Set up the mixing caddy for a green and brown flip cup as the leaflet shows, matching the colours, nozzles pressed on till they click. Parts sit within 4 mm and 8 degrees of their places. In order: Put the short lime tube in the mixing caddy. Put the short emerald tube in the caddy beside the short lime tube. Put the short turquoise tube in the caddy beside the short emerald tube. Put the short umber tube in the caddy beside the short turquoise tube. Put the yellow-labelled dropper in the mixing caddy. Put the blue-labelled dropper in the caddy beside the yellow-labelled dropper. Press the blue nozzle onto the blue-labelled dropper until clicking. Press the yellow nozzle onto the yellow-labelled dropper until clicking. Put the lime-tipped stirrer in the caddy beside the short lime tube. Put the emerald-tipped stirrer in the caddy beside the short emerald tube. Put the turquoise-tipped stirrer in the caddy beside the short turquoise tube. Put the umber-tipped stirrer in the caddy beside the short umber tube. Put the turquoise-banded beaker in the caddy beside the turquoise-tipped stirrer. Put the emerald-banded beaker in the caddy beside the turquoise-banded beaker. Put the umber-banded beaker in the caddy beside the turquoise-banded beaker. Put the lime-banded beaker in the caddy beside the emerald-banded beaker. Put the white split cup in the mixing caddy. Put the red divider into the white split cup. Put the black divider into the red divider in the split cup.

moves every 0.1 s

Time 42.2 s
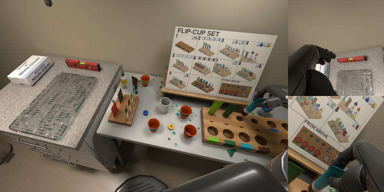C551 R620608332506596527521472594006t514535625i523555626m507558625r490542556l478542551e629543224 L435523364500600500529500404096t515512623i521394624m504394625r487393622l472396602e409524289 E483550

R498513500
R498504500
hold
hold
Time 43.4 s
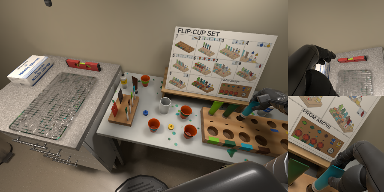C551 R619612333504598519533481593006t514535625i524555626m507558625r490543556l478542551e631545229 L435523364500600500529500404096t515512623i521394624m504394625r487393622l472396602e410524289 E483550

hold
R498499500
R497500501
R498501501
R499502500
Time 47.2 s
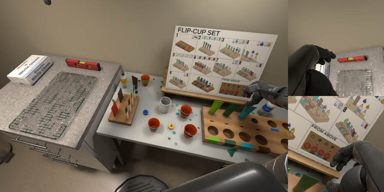C551 R608606337504598517536482592028t515525624i524568626m506569625r490540566l478540559e632545235 L435522364500600500529500404096t515512623i521394624m504394625r487393622l472396602e410523289 E483550

R443498523498503500500
R442499523498503501500
R442499522498503500500
R443498521498503500500
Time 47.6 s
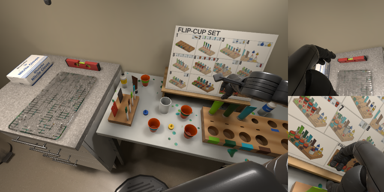C551 R589606345504599515539485591028t515525624i524568626m506569625r490540566l479539560e633548260 L435522364500600500529500404096t515512623i521394624m504394625r487393622l472396602e410523288 E483550

R442499522498503500500
R443499522497504501500
R442499522497504501500e467498574
R443499521498503500500
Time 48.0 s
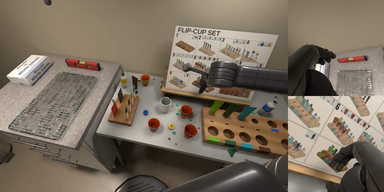C551 R564607355503599511544489589028t515525624i524568626m506569625r490540566l479539560e624549290 L435523364500600500529500404096t515512623i521394624m504394625r487393622l472396602e410523288 E483550

R442498522499503500500
R443499521498503500500
R442498521498503501500
R444499520498503501500
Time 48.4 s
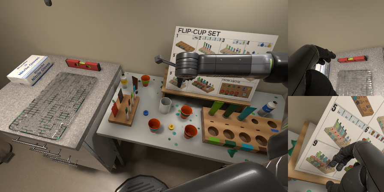C551 R542607363503600508548491587028t515525624i524568626m506569625r490540566l479539560e606549313 L435523364500600500529500404096t515512623i521394624m504394625r487393622l472396602e410523288 E483550

R443499520498503501500e446499538
R443498521499503501500
R443498522499503501500
R443498521499503501500
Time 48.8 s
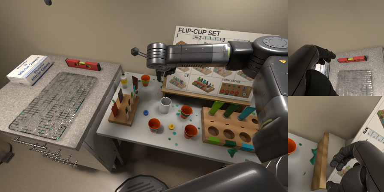C551 R520606372503600506552494585028t515525624i524568626m506569625r490540566l479539560e585549326 L436522364500600500529500404096t515512623i521394624m504394625r487393622l472396602e410523288 E483550

R443499521498503501500
R443498521499503501500e440501514
R445499520499503501500e438500510
R447499520499503501500
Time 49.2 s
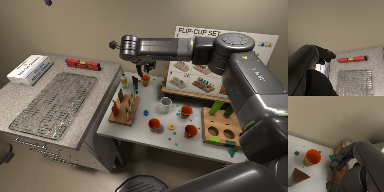C551 R498606380502600503555497583028t515525624i524568626m506569625r490540566l479539560e561550332 L436523364500600500529500404096t515512623i521394624m504394625r487393622l472396602e411523288 E483550

R458504515
R473511509500502501500
R489513504
hold
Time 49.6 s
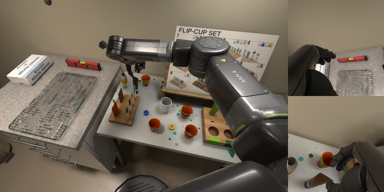C551 R489610384502600502557498582028t515525624i524568626m506569625r490540566l479539560e547553332 L436522364500600500529500404096t515512623i521394624m504394625r487393622l472396602e411523288 E483550

hold
hold
hold
hold
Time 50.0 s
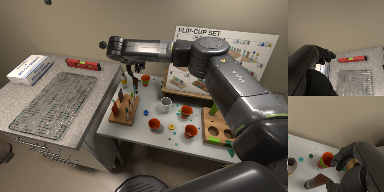C551 R489610384501600502557498582028t515525624i524568626m506569625r490540566l479539560e547553332 L436522364500600500529500404096t515512623i521394624m504394625r487393622l472396602e411523288 E483550

hold
R500499498
hold
R501499498
hold
